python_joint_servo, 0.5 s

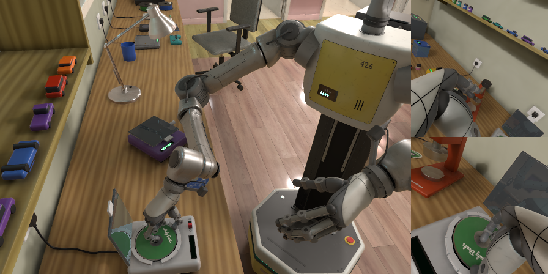R joints 52 41 -64 91 32 -66 79, 741 -168 811, -1 13 -99, 98 -18 -3, 28, tips 15 20 122, 17 80 124, 7 48 68, -11 46 61. L joints 35 42 -5 119 -129 71 -95, 627 122 1114, 29 -83 -48, -94 -34 4, 104, tips 9 10 133, 25 -112 135, 7 -113 135, -11 -113 131. Torso joints 702. Camera 1035 274 1600, -56 -54 -63, -70 71 1
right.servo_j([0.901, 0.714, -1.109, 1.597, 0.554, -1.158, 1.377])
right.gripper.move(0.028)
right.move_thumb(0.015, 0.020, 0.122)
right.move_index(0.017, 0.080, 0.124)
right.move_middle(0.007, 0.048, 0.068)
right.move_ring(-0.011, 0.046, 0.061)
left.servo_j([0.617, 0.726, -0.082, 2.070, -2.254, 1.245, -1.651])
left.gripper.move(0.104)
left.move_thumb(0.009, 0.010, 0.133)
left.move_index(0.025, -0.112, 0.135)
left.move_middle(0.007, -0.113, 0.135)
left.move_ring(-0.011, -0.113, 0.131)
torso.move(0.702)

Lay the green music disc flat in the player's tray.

right.gripper.move(0.029)
right.move_thumb(0.015, 0.019, 0.122)
right.move_index(0.017, 0.081, 0.124)
right.move_ring(-0.011, 0.046, 0.060)
